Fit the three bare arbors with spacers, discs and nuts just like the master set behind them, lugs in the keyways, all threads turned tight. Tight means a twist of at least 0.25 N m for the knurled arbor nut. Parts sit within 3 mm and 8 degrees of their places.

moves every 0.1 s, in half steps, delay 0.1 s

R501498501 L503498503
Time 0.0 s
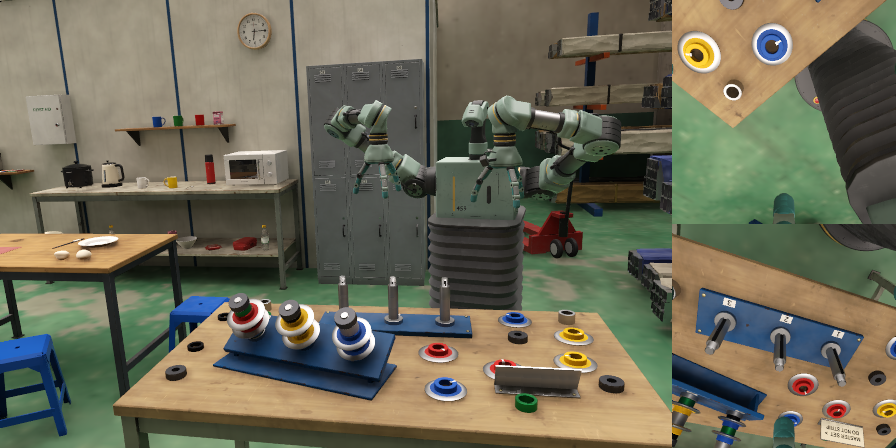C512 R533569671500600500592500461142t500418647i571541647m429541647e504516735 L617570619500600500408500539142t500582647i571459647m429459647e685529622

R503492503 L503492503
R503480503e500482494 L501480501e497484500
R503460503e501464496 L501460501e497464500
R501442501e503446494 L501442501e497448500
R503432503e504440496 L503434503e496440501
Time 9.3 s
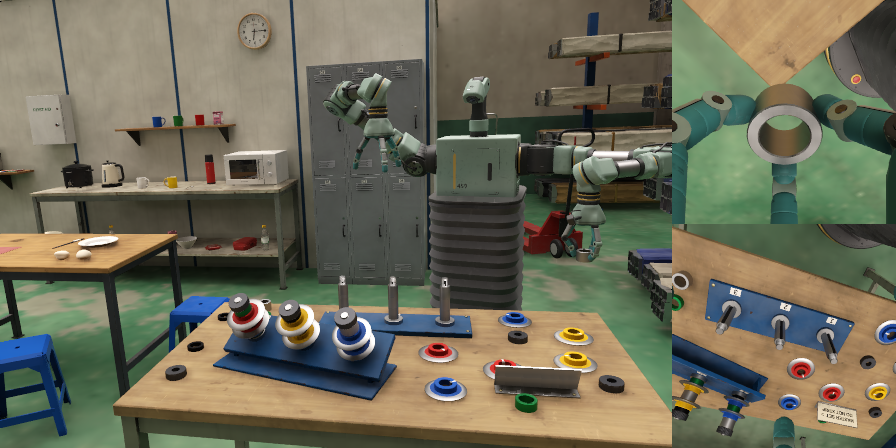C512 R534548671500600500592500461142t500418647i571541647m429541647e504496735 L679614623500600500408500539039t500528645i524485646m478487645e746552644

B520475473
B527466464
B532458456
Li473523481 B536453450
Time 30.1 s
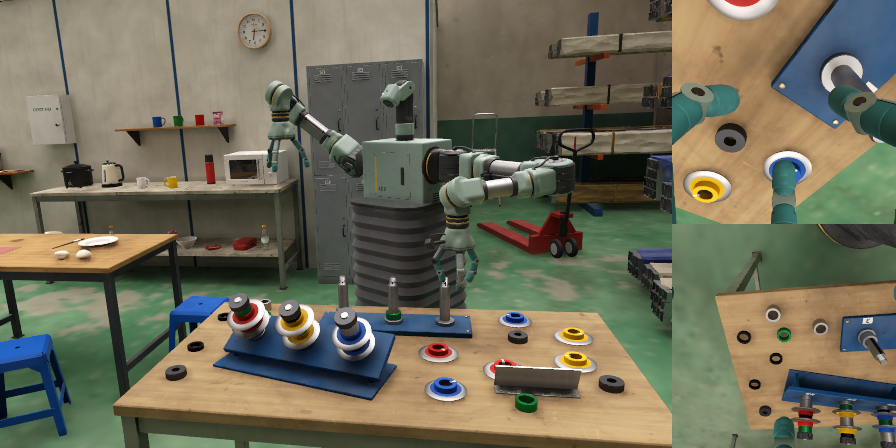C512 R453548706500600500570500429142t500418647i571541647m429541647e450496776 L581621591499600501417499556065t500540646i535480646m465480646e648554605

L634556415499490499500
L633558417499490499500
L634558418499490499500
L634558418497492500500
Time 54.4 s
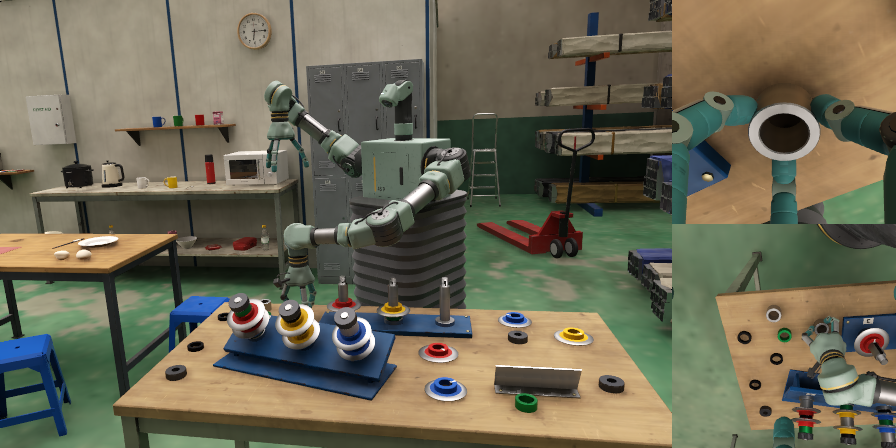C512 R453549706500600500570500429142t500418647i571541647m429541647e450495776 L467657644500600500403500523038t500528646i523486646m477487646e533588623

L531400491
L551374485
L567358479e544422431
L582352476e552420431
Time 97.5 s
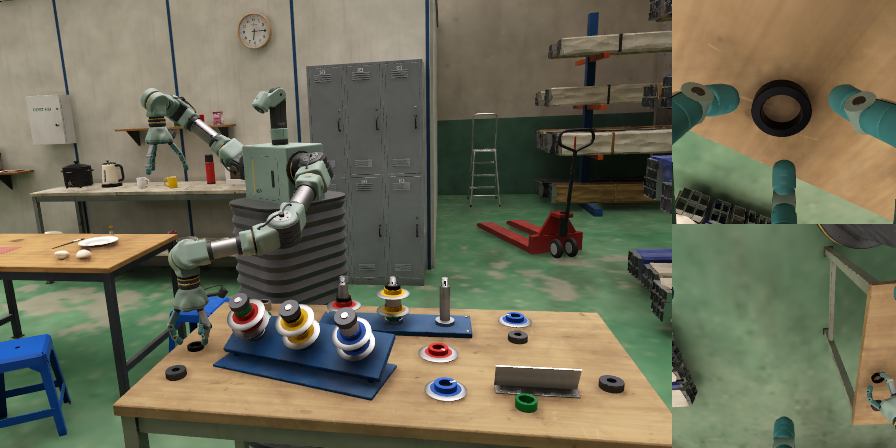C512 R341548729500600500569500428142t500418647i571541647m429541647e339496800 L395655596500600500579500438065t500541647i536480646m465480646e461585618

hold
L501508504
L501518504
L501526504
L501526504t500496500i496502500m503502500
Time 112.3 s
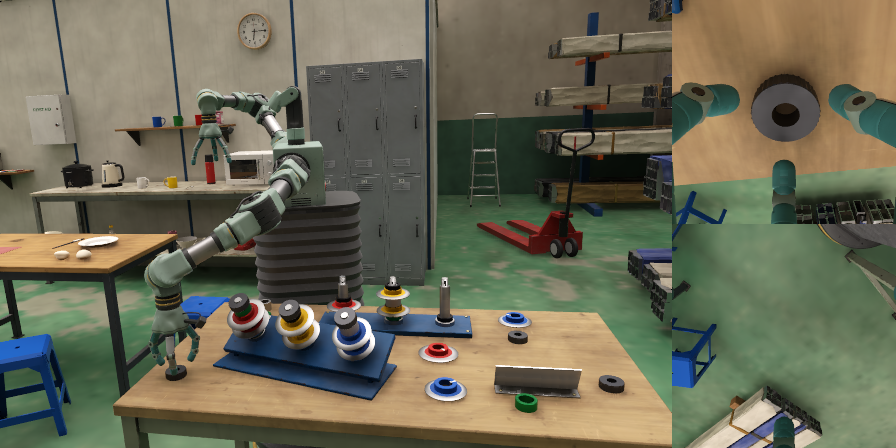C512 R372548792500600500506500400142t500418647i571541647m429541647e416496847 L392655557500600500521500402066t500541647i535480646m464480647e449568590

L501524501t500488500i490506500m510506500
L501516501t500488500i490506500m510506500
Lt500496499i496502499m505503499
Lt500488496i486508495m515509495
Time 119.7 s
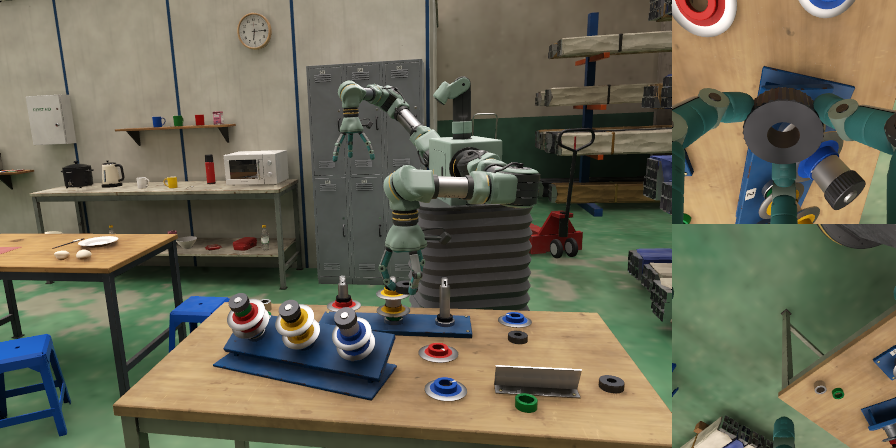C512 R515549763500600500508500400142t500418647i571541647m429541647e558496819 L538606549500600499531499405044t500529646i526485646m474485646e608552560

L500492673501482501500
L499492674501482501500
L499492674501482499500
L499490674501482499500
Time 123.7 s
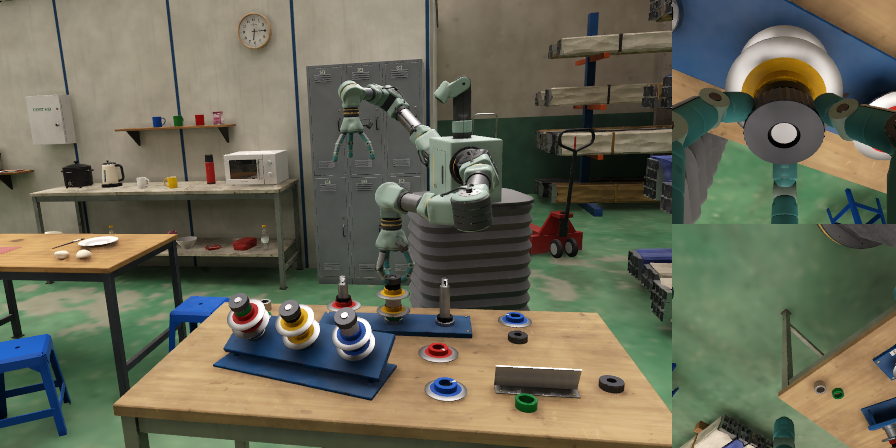C512 R515548763500600500508500400142t500418647i571541647m429541647e558495819 L537626620500600500422500438044t500530646i526486645m474486646e582566565

L501502501500642500500
L501502501500642500500
L501502501500642500500
L501502501500640500500
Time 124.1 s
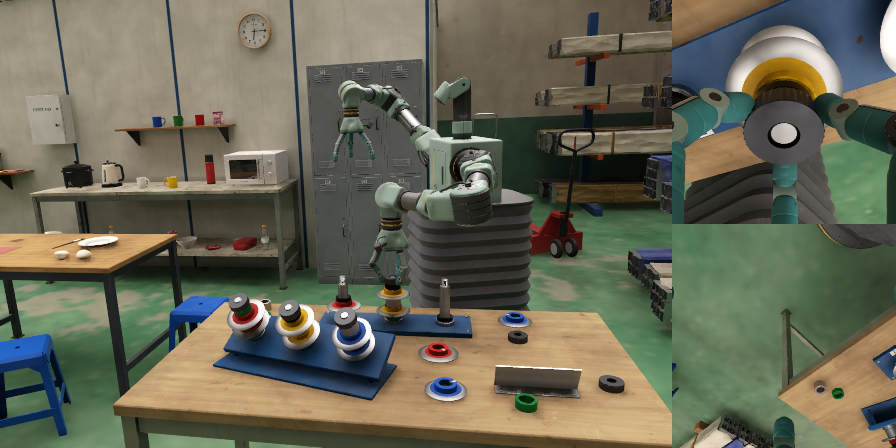C512 R515548763500600500508500400142t500418647i571541647m429541647e558496819 L537626620499600500401499512044t500530646i526486645m474486646e581563565

L501502501499640499500
L501502501499642499500
L501502501499642499500
L501500501500642500500
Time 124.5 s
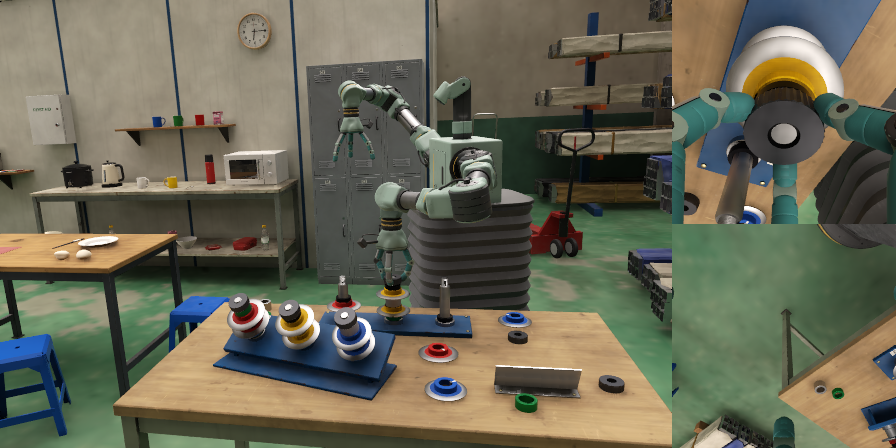C512 R515548763500600500508500400142t500418647i571541647m429541647e558496819 L537626620500600500439500579044t500530646i526485645m474486646e581561565

L501500501500642500500
L501500501500642500500
L501500501499642499500e490484502
L501500501499642499500
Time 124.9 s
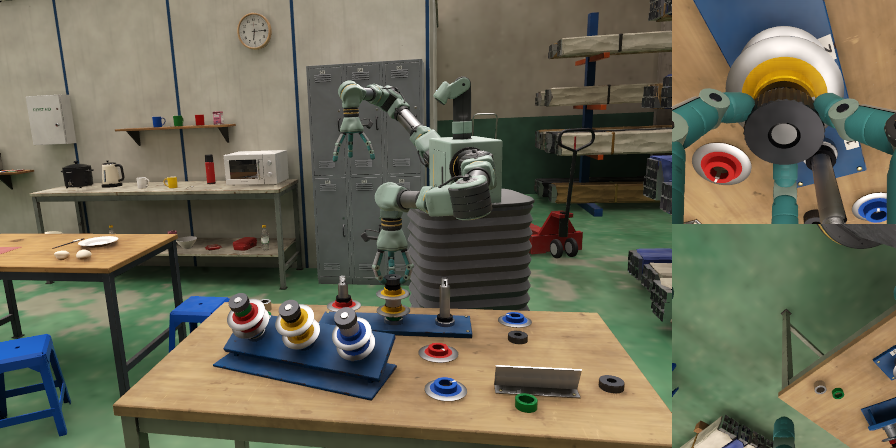C512 R515548763500600500508500400142t500418647i571541647m429541647e558496819 L537626620499600500514500599044t500530646i526485645m474486646e581559565

L501500501499642499500
L501500501500640500500
L501500501500640500500
L503500500500642500500
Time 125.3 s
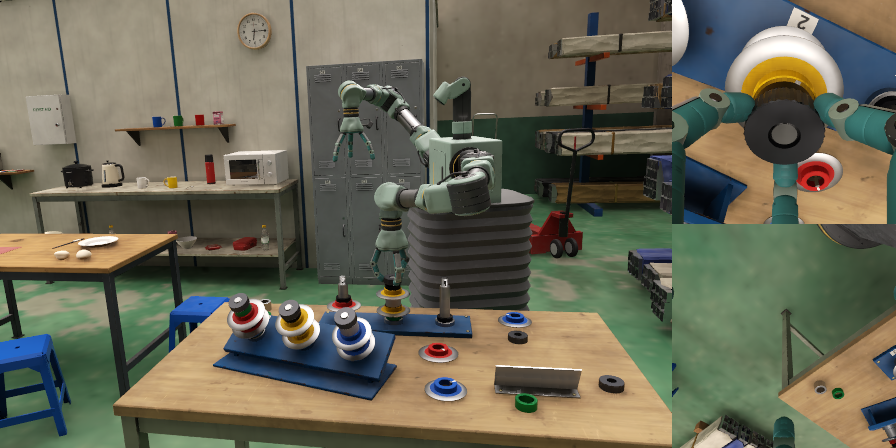C512 R515548763500600500508500400142t500418647i571541647m429541647e558496819 L537626620500600500580500559044t500530646i526486645m473486646e580556565

L501500501500634500500
L501500501500598500500
hold
L501500501499522501500
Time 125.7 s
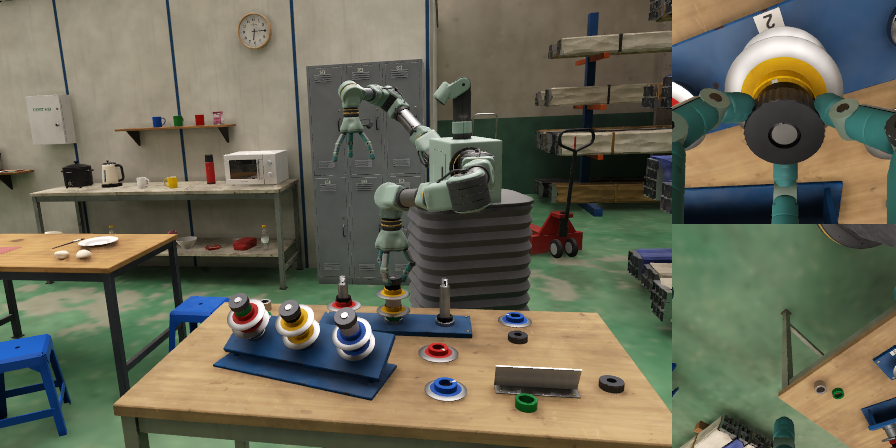C512 R515548763500600500508500400142t500418647i571541647m429541647e558496819 L537626620500600500600500496044t500530646i526486645m473486646e580555565

hold
hold
Li475518486
L503500500500492500500t500488496i487510494m515509494
L504500501500478500500t500499500i499500500m501500500
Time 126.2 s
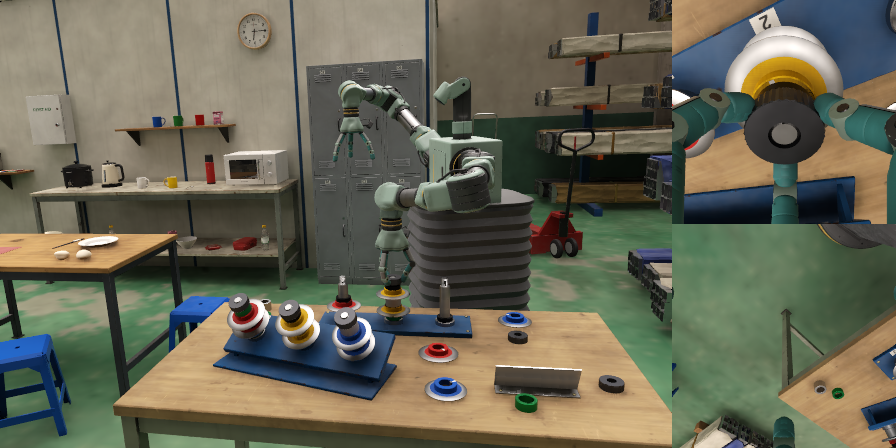C512 R515548763500600500508500400142t500418647i571541647m429541647e558496819 L537626620500600500600500491044t500530646i526486645m473486646e580555565

L504500501500448500500t500501500i501499500m499499500
L504500501500412500500t500502500i501498500m497499500e496500501
L504500501500382500500t500503500i502498500m497499500
L504498501500366500500t500507500i505496500m494497500
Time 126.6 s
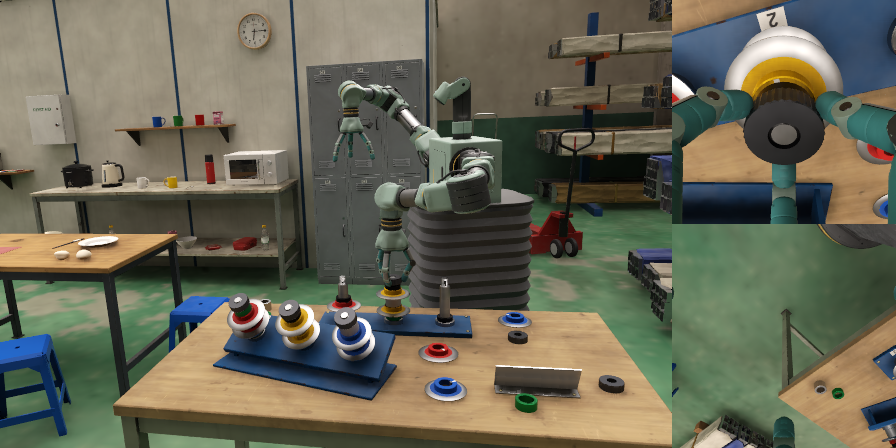C512 R515548763500600500508500400142t500418647i571541647m429541647e558496819 L537626620500600500599500515049t500532646i528485646m472484646e580555565

L504496501500360500500t500507500i506495500m494497500
L503496500500358500500t500505500m496497500
L501496501500358500500i503498500
L501498501499358501500
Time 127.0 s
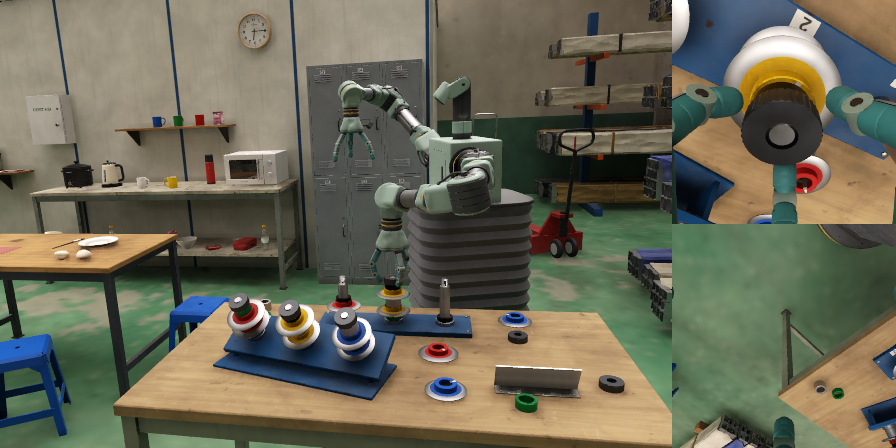C512 R515548763500600500508500400142t500418647i571541647m429541647e558496819 L538626620500600500560500580062t500539646i534480646m466481646e580557565

L501498501499358501500
L501498501499358501500
L501498501501358501500
L501498501501358501500
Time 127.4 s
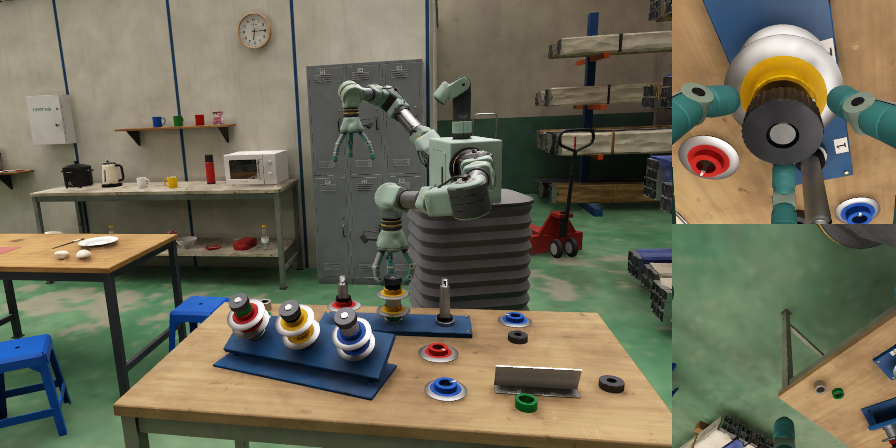C512 R515548763500600500508500400142t500418647i571541647m429541647e558496819 L537626620500600499484501599063t500540646i535480646m466480646e580559565

L503498500501358501500
L503496500500358500500
L503496500500360500500e497510503
L501498501500360500500
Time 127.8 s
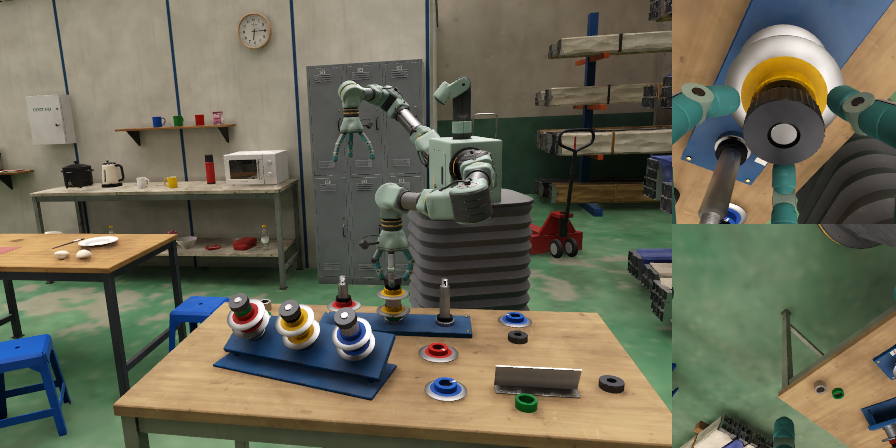C512 R515548763500600500508500400142t500418647i571541647m429541647e558496819 L537626620500600500417500556063t500540646i535480646m466480646e581562565

L501498501500358500500
L501498501500358500500
L501498501500358500500
L501498501500358500500
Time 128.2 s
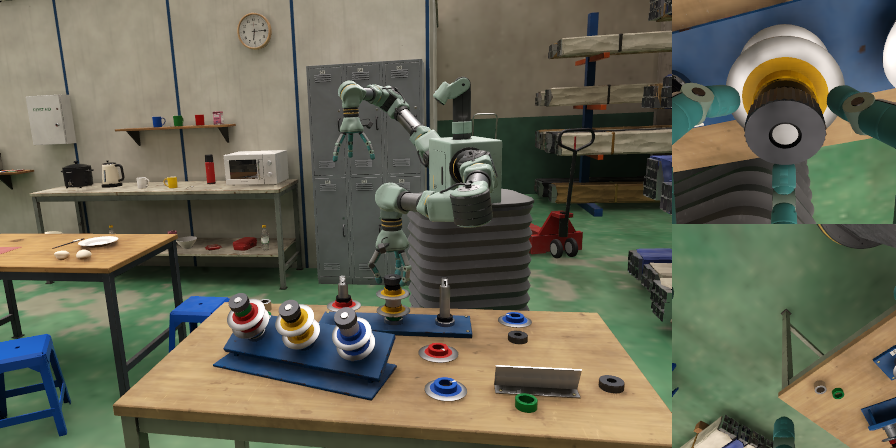C512 R515548763500600500508500400142t500418647i571541647m429541647e558496819 L537626620500600500402500479063t500540646i535480646m466480646e582564565

L503498503500358500500
L501498501500358500500
L503498500500360500500
L503498500500360500500e499514504
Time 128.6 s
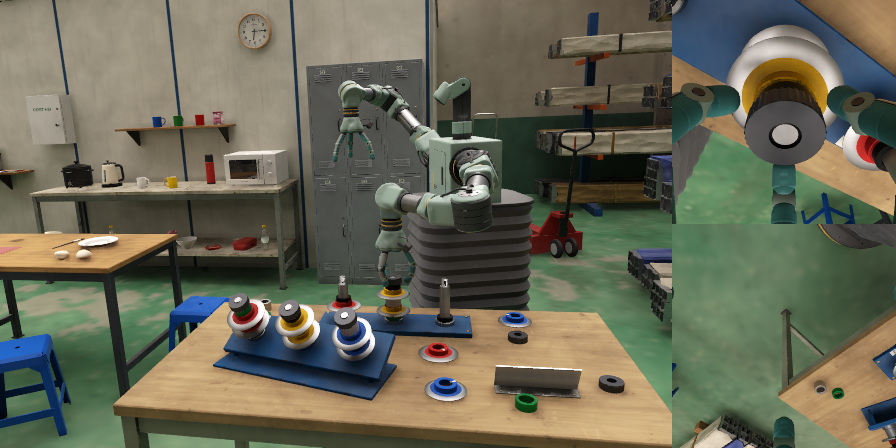C512 R515548763500600500508500400142t500418647i571541647m429541647e558496819 L537626620500600500447500415064t500540646i535480646m466480646e582567565

L503496500500358500500
L501496501499358501500
L503498503500364500500
L503498503500378500500
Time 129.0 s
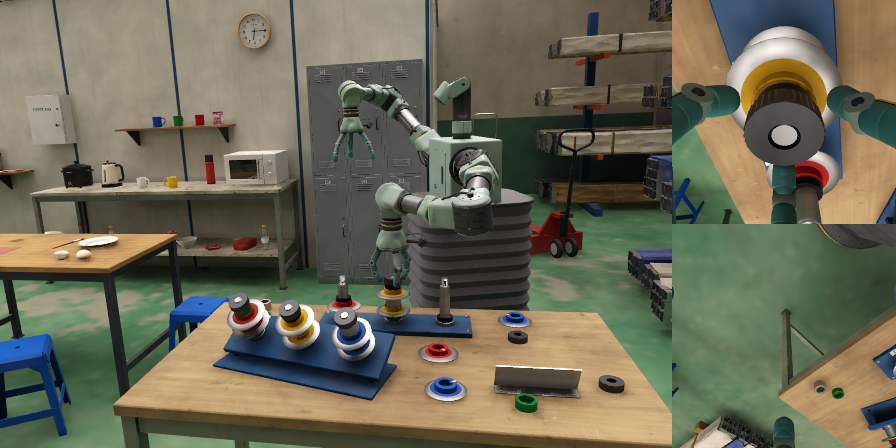C512 R515548763500600500508500400142t500418647i571541647m429541647e558495819 L537626620500600500525500403064t500540646i535480646m466480646e582569566

L501498501500414500500t500492500i494504500m507504500
L503498500500466500500t500488500i490506500m510506500
L503498500500528500500
L503498500500584500500t500497499i496502499m504502499
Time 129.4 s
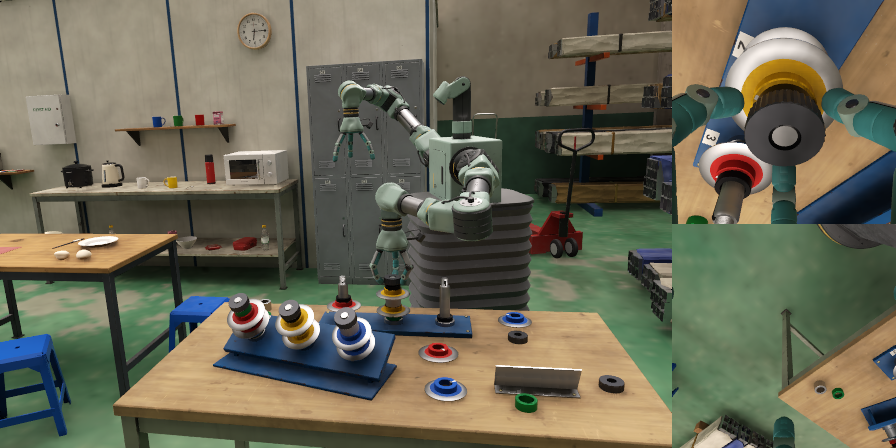C512 R515548763500600500508500400142t500418647i571541647m429541647e558496819 L537626620500600500571500430053t500534646i531482646m470483646e582572566

L501498501500620500500t500489495i486508494m517509493
L501498501500636500500t500479490i475515486m528515485
L501496501500642500500t500476489i471518484m532517482
L503494503500644500500t500476489i471517484m532517482
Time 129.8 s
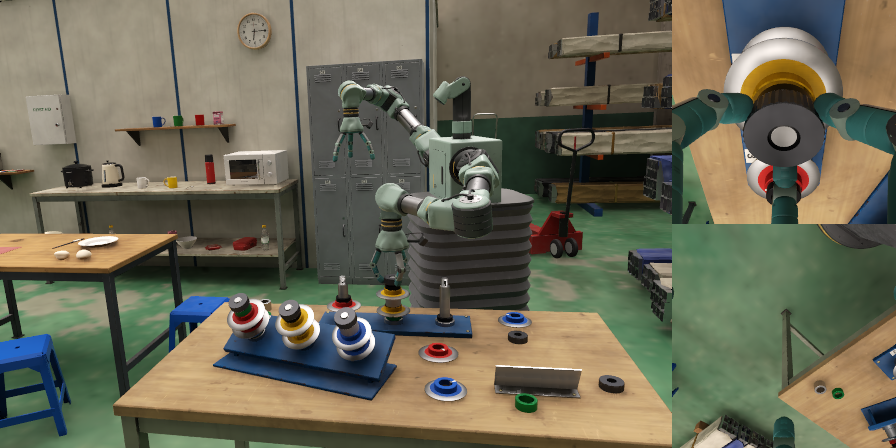C512 R515548763500600500508500400142t500418647i571541647m429541647e558496819 L537626620500600500523500403044t500530645i526485645m473485646e582570566

L503494503500646500500
L503494503500646500500e494478497
L503494503500646500500
L503494503500644500500
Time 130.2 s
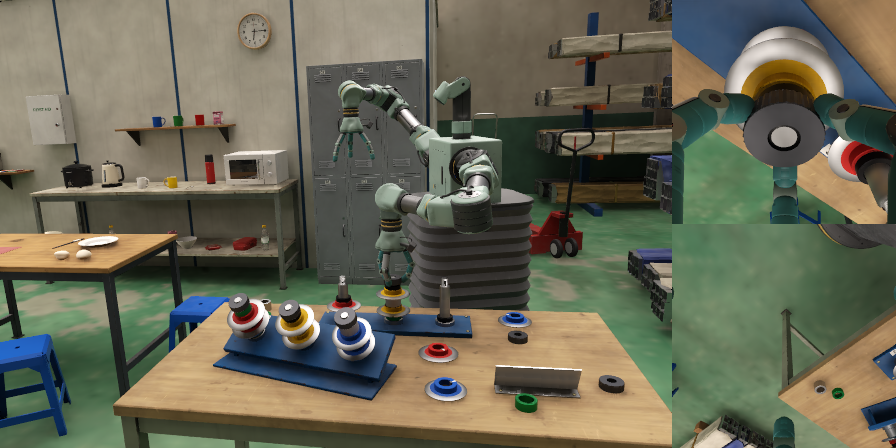C512 R515548763500600500508500400142t500418647i571541647m429541647e558495819 L537626620500600500445500417044t500530645i526485645m473486645e582567565

L503494503500644500500
L503494503500646500500
L503494503500646500500
L503494503500646500500
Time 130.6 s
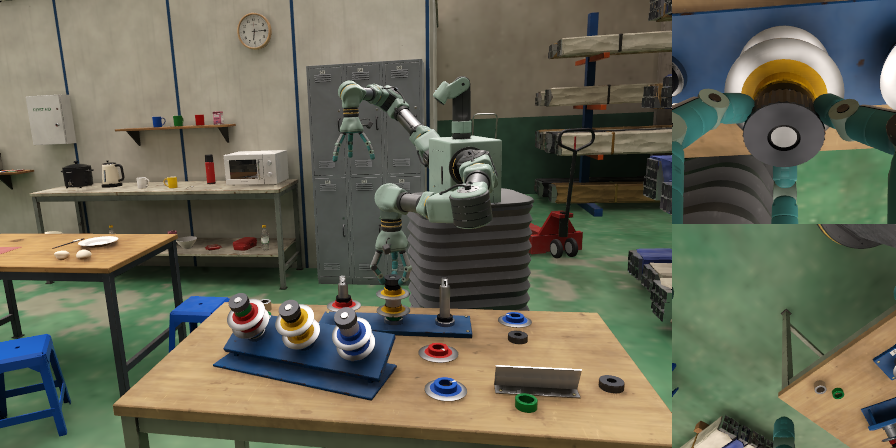C512 R515548763500600500508500400142t500418647i571541647m429541647e558495819 L537626620500600500401500484044t500530645i526485645m473486645e581564565

L504494501500644500500
L504494501500644500500
L504494501500646500500e496482499
L504494501500646500500
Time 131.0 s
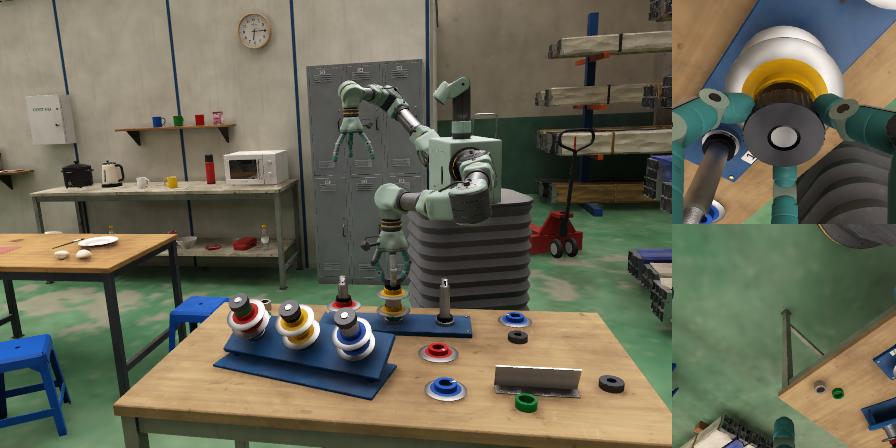C512 R515548763500600500508500400142t500418647i571541647m429541647e558495819 L537627620500600500421500562043t500530645i526485645m474486645e581562565

L504494501500646500500
L504494501500644500500
L504494501500644500500
L504494501500644500500
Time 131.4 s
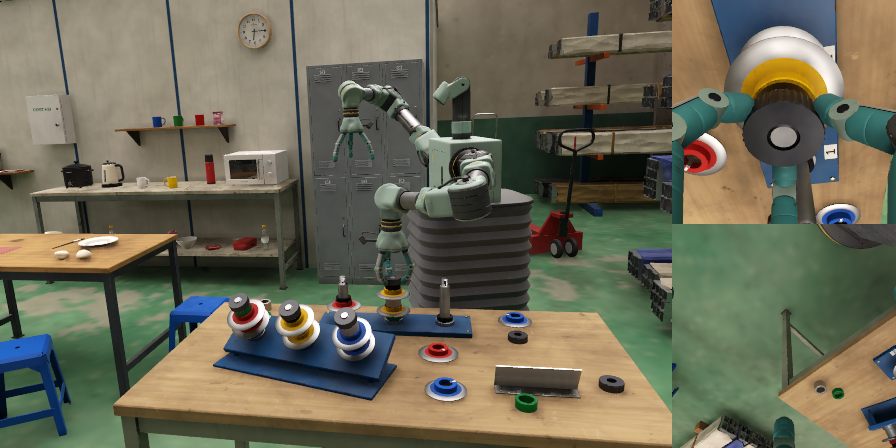C512 R515548763500600500508500400142t500418647i571541647m429541647e558496819 L537627620500600500492500600043t500530645i526485645m474485645e581559565

L504494501500646500500
L504494501500646500500e492482503
L504494501500646500500
L503492500499646501500
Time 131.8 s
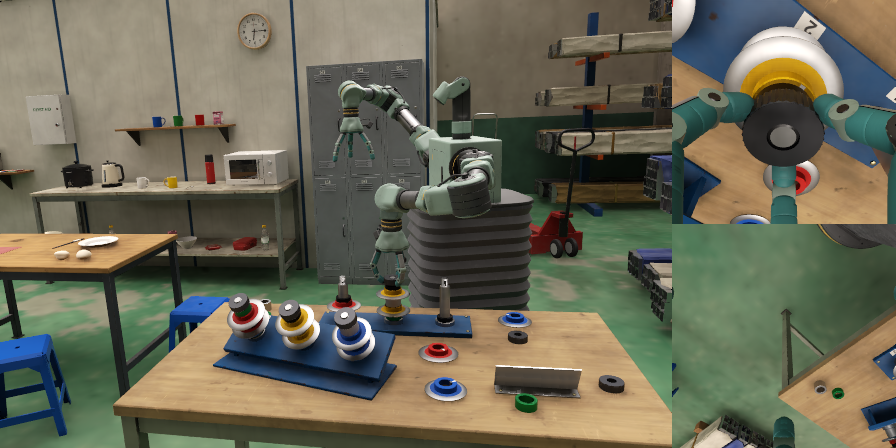C512 R515548763500600500508500400142t500418647i571541647m429541647e558496819 L537627620500600500568500573043t500529645i526485645m474485645e580557565

L501494501499646501500
L501492501499644501500
L503492503499620499500
L501492501499576499500
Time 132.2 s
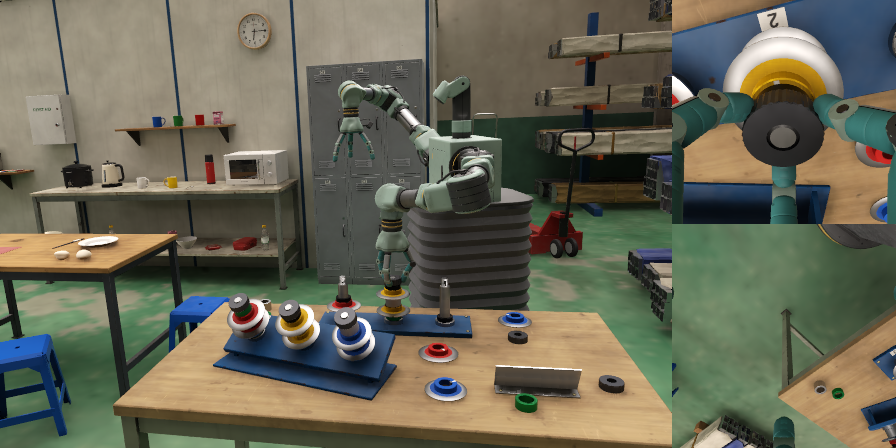C512 R515548763500600500508500400142t500418647i571541647m429541647e558495819 L537627620499600500600501500044t500529645i526485645m474485645e580555565

hold
L503492503500512500500
hold
hold
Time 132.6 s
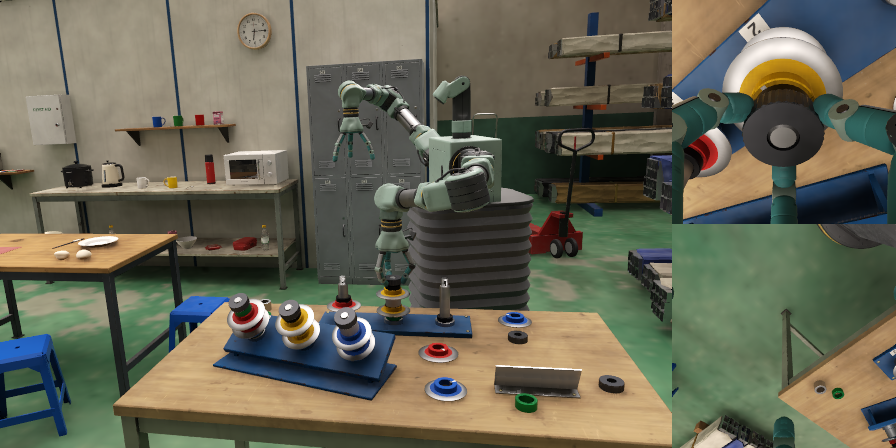C512 R515548763500600500508500400142t500418647i571541647m429541647e558495819 L537627620500600500594500467044t500529645i526485645m474485645e579554565

L503494503500484500500t500482493i477514489m525513488
L503496503499464501500t500494498i492505497m509505497
L503496503499428501500t500501500i500499500m499500500
L503496503500398500500t500502500i501498500m498499500
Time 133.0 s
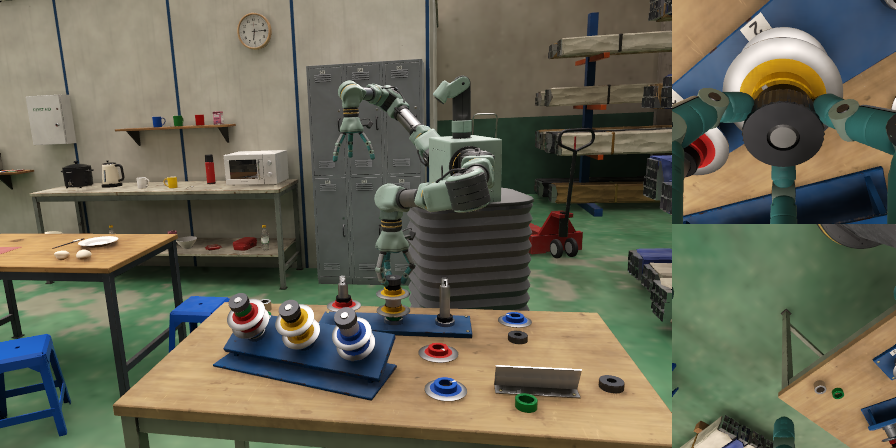C512 R515548763500600500508500400142t500418647i571541647m429541647e558495819 L537627620500600500596500474044t500530645i527486645m474484646e579554565

L503496500500376500500t500503500i502498500m497499500e496504501
L503496500500366500500t500504500i503498500m497499500
L503498500500364500500t500507500i506496500m495498500
L501498501500362500500t500506501i505497501
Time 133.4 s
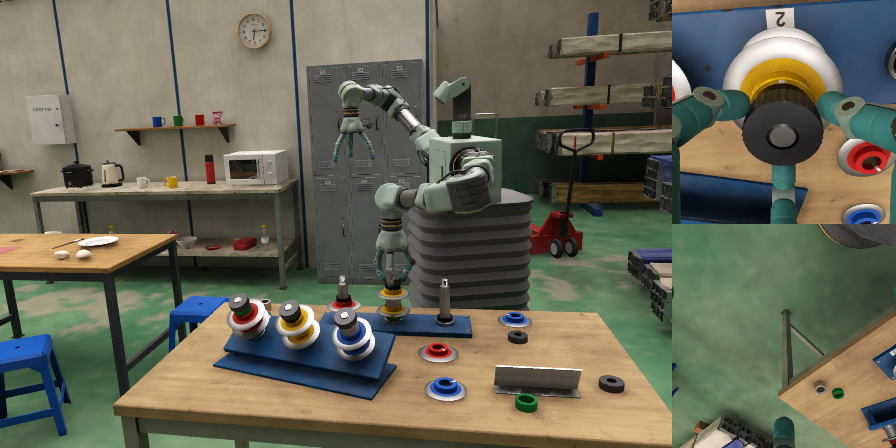C512 R515549763500600500508500400142t500418647i571541647m429541647e558496819 L537626620500600500593500536052t500533645i529483646m470483646e580555565

L501498501500362500500
L501498501500362500500t500502501
L501498501501362501500
L503498500499362501500
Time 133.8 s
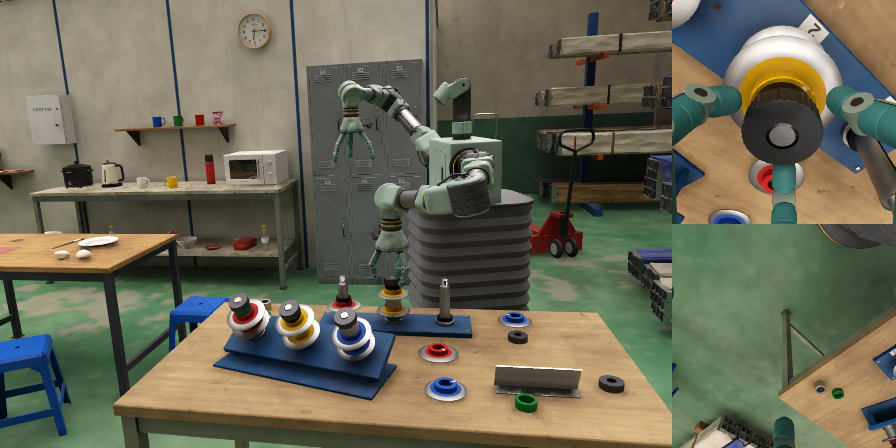C512 R515548763500600500508500400142t500418647i571541647m429541647e558496819 L537626620500600500541500591062t500539646i534480646m466481646e580557565

L503498500499362501500
L501496501500364500500
L501496501501364501500
L501498501501364501500
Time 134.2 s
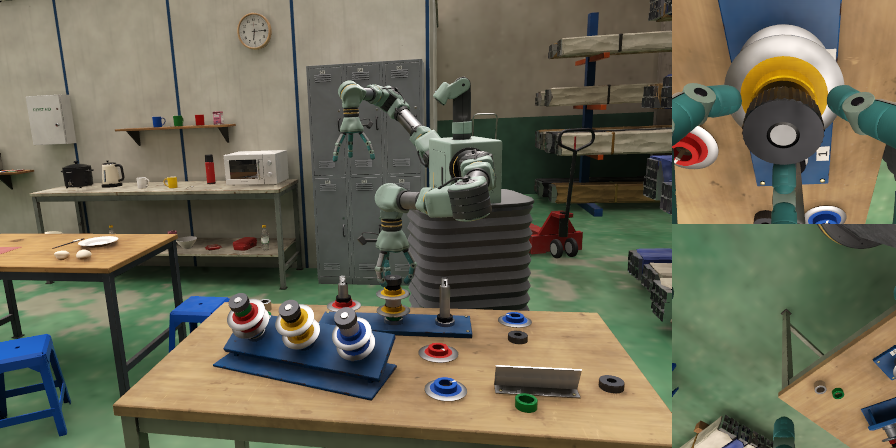C512 R515548763500600500508500400142t500418647i571541647m429541647e558496819 L537626620500600500465500594063t500540647i534480647m466481646e580560565

L503498500500362500500
L504498501500362500500e497508503
L501498501500362500500
L501498501500362500500
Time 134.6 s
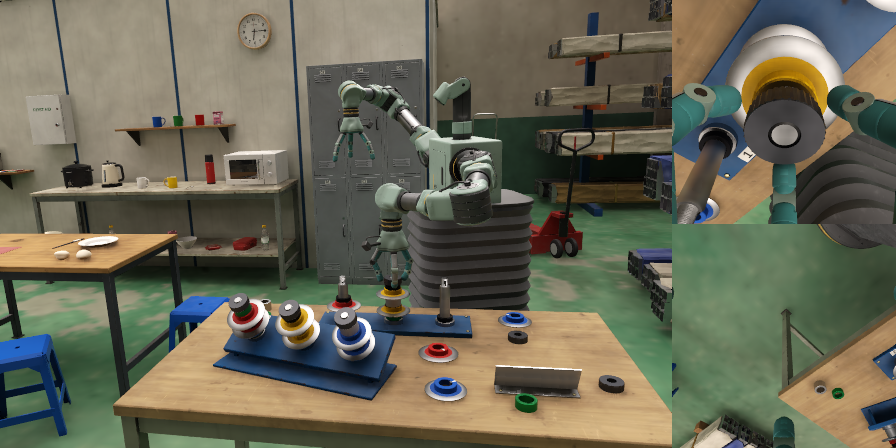C512 R515548763500600500508500400142t500418647i571541647m429541647e558496819 L537626620500600500409500541063t500540647i534480647m466481646e581562565

L501498501500362500500
L503498500500362500500
L501496501500362500500
L501498501500362500500
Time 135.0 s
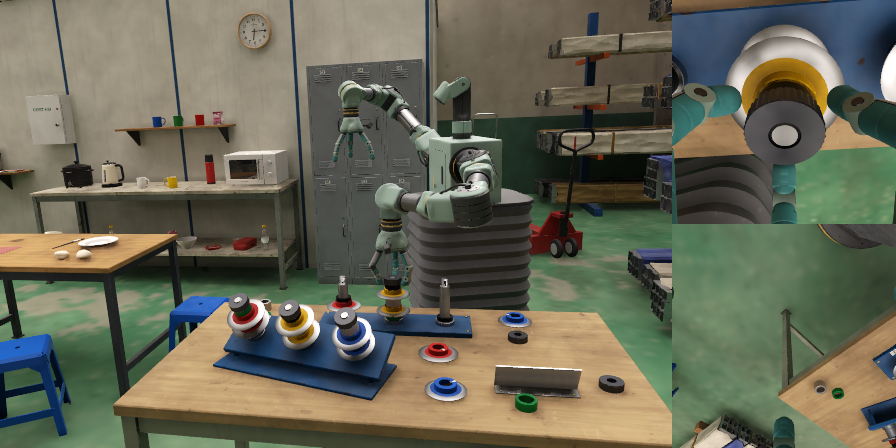C512 R515548763500600500508500400142t500418647i571541647m429541647e558495819 L537626620500600500406500465063t500540647i534480647m466481646e582564565

L501498501500364500500
L503498500500364500500
L503498500500362500500
L503496500500362500500
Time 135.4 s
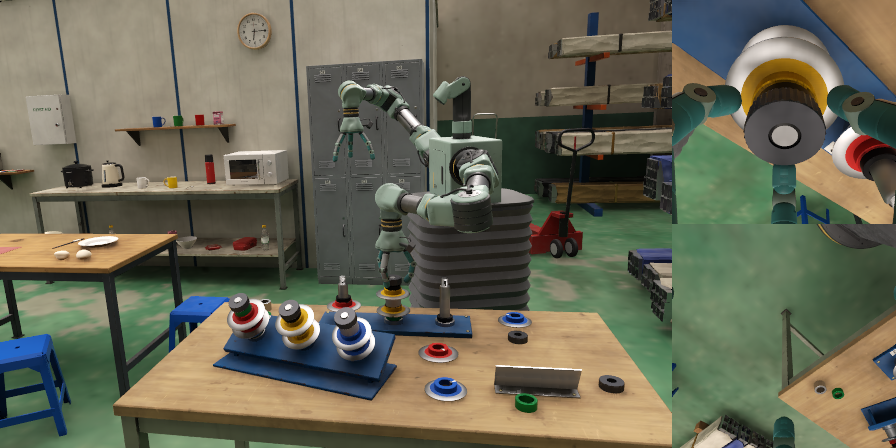C512 R515548763500600500508500400142t500418647i571541647m429541647e558495819 L537626620500600500458500409063t500540647i534480647m466481646e582567565

L501498501500362500500e497514503
L503498503500364500500
L503498503500376500500
L501496501500394500500t500496500i496502500m503502500
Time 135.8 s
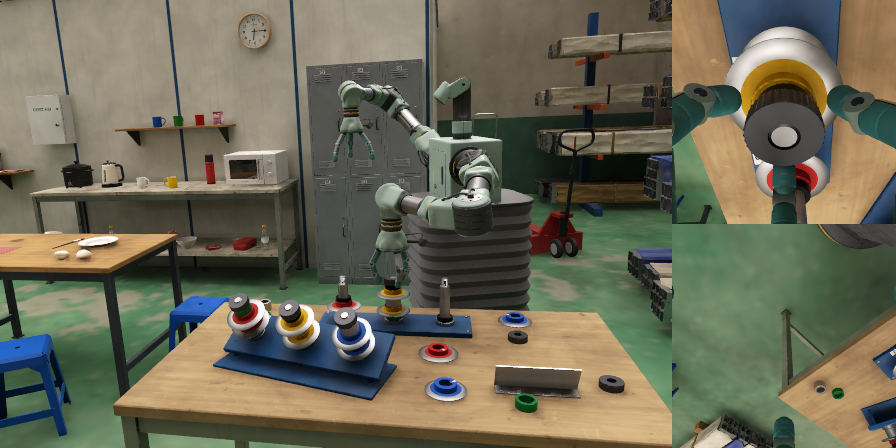C512 R515549763500600500508500400142t500418647i571541647m429541647e558496819 L537626620500600500535500406063t500540647i534480647m466481646e582570566

L501496501500442500500t500488500i490506500m510505500
L501498501500496500500t500493499i491505498m509505499
L503498500500558500500t500498500i498501500m501501500
L503498500500604500500t500496499i497502499m504502499
